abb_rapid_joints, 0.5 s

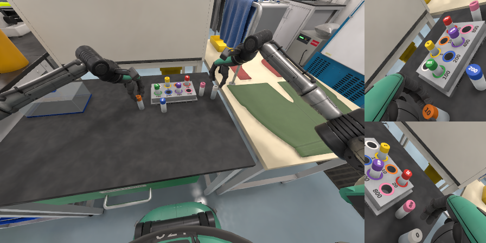R joints 66 47 -43 89 61 -73 9, 628 -249 922, -1 0 -100, 94 34 -1, 44, tips 15 18 124, 24 76 125, 7 76 125, -10 40 66, -21 39 59. L joints 80 45 -71 98 61 -63 28, 596 117 896, 0 0 -100, -90 43 0, 20, tips 15 -27 125, 24 -61 126, 6 -62 125, -10 -40 66, -21 -39 60. Torso joints 208. Base. Head -8 42. Camera 154 -12 1250, 61 -10 -78, -14 -99 2
T_ROB_R: MoveAbsJ [65.9,47.4,-42.9,88.8,61.0,-72.7,8.5], vmax, fine, tool0;
T_ROB_R: g_MoveTo 43.8;
T_ROB_R: Set_thumb [14.8,17.5,124.2];
T_ROB_R: Set_index [23.7,76.3,125.0];
T_ROB_R: Set_middle [6.7,76.4,125.3];
T_ROB_R: Set_ring [-10.0,40.1,65.9];
T_ROB_R: Set_little [-21.4,38.7,59.1];
T_ROB_L: MoveAbsJ [80.4,44.7,-70.8,97.8,60.9,-63.4,27.8], vmax, fine, tool0;
T_ROB_L: g_MoveTo 19.8;
T_ROB_L: Set_thumb [14.9,-27.0,124.7];
T_ROB_L: Set_index [24.2,-61.4,126.2];
T_ROB_L: Set_middle [6.5,-62.2,125.4];
T_ROB_L: Set_ring [-10.2,-40.4,66.3];
T_ROB_L: Set_little [-21.5,-39.0,60.0];
Set_torso [208.3];
Set_base [0.0,0.0,0.0];
Set_head [-7.9,42.0];

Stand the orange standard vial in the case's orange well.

T_ROB_R: g_MoveTo 43.9;
T_ROB_R: Set_thumb [14.9,17.3,124.2];
T_ROB_R: Set_index [23.6,76.3,124.9];
T_ROB_R: Set_middle [6.7,76.5,125.3];
T_ROB_R: Set_ring [-9.6,40.3,65.3];
T_ROB_R: Set_little [-21.1,38.7,59.1];
T_ROB_L: g_MoveTo 3.2;
T_ROB_L: Set_thumb [15.9,-40.4,122.0];
T_ROB_L: Set_index [22.9,-53.6,123.8];
T_ROB_L: Set_middle [6.5,-57.1,123.9];
T_ROB_L: Set_ring [-10.2,-40.4,63.3];
T_ROB_L: Set_little [-20.5,-39.0,57.0];
Set_base [-0.1,0.0,0.0];
